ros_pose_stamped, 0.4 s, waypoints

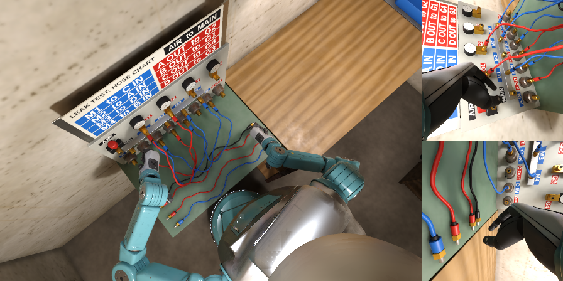R 360 -306 931, 23 -66 -71, 95 32 2, 7, tips 15 31 124, 16 62 125, 6 44 74. L 523 192 1152, 50 37 -78, -59 81 0, 8, tips 15 -30 124, 16 -63 125, 6 -43 74. Base. Camera 236 106 2104, 19 -16 -97, -64 -77 0
right_pose: {position: {x: 0.3602, y: -0.3059, z: 0.9308}, orientation: {x: 0.544, y: 0.749, z: -0.215, w: 0.311}}
right_gripper: {position: 0.0072}
right_thumb: {thumb_x: 0.0148, thumb_y: 0.0310, thumb_z: 0.1241}
right_index: {index_x: 0.0156, index_y: 0.0625, index_z: 0.1250}
right_middle: {middle_x: 0.0065, middle_y: 0.0440, middle_z: 0.0740}
left_pose: {position: {x: 0.5230, y: 0.1918, z: 1.1523}, orientation: {x: -0.294, y: 0.898, z: 0.104, w: 0.312}}
left_gripper: {position: 0.0081}
left_thumb: {thumb_x: 0.0153, thumb_y: -0.0301, thumb_z: 0.1244}
left_index: {index_x: 0.0157, index_y: -0.0631, index_z: 0.1254}
left_middle: {middle_x: 0.0065, middle_y: -0.0433, middle_z: 0.0745}
base: {forward: 0.0000, left: 0.0000, turn_left: 0.000}

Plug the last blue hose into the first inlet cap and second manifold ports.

right_pose: {position: {x: 0.2975, y: -0.2772, z: 0.8968}, orientation: {x: 0.634, y: 0.672, z: -0.256, w: 0.283}}
right_thumb: {thumb_x: 0.0147, thumb_y: 0.0311, thumb_z: 0.1241}
right_index: {index_x: 0.0154, index_y: 0.0629, index_z: 0.1250}
right_middle: {middle_x: 0.0064, middle_y: 0.0439, middle_z: 0.0741}
left_pose: {position: {x: 0.4734, y: 0.2341, z: 1.0843}, orientation: {x: -0.320, y: 0.886, z: 0.113, w: 0.315}}
left_gripper: {position: 0.0083}
left_thumb: {thumb_x: 0.0154, thumb_y: -0.0297, thumb_z: 0.1245}
left_index: {index_x: 0.0156, index_y: -0.0636, index_z: 0.1255}
left_middle: {middle_x: 0.0065, middle_y: -0.0432, middle_z: 0.0745}
base: {forward: 0.0001, left: 0.0001, turn_left: 0.000}
